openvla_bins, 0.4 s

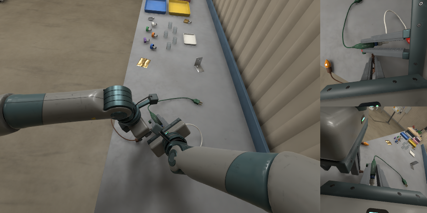R -16 53 644, -31 -32 90, 80 -59 7, 19. L -55 101 638, 20 43 88, 56 69 -46, 9. Camera 626, 8 -59 -80

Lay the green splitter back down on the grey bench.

128 128 128 128 128 128 0 133 124 128 127 126 128 1
